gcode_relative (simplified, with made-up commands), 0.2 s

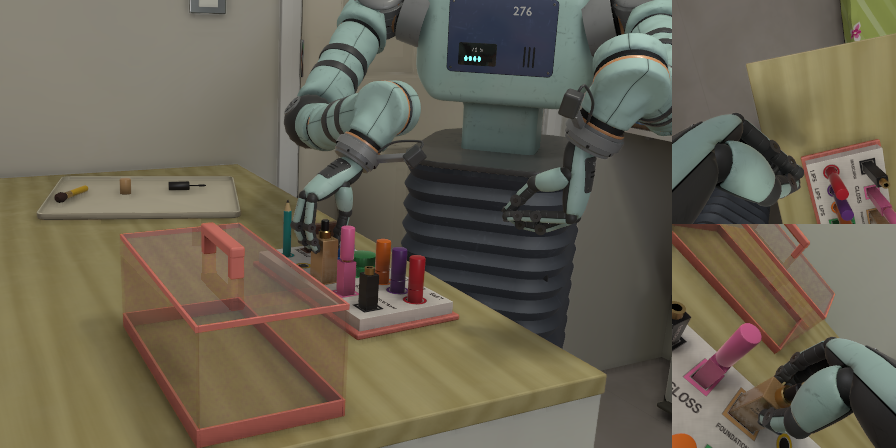R 580 -135 877, 1 0 -100, 75 -66 1, 20, tips 12 22 105, 20 54 106, 5 54 106. L 621 116 957, -9 -88 -47, -4 -47 88, 0, tips 10 -34 103, 18 -39 104, 3 -42 105. Base. Camera 1553 234 1195, -91 -33 -27, -35 94 4

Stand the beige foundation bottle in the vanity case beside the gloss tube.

T1 G91 G1 X0.2 Y0.2 Z-8.0 A0.0 B0.0 C0.0 S4.8
